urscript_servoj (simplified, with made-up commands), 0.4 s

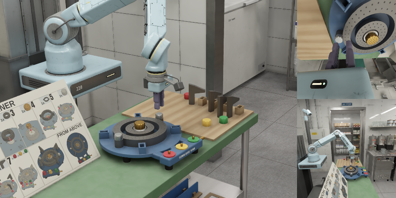R joints -23 60 -52 97 40 63 101, 597 -82 121, 0 0 -100, 17 -99 0, 19. Torso joints 539. Base. Camera 1540 -1277 746, -59 72 -37, 78 62 -4
servoj([-0.4094, 1.0386, -0.9124, 1.6989, 0.7035, 1.0990, 1.7648])
rq_move(188)
set_torso([0.539])
set_base([0.000, 0.000, 0.0000])

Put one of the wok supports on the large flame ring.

servoj([-0.5315, 1.0000, -0.8093, 1.6511, 0.6134, 1.0533, 1.5891])
set_base([0.000, 0.000, 0.0002])
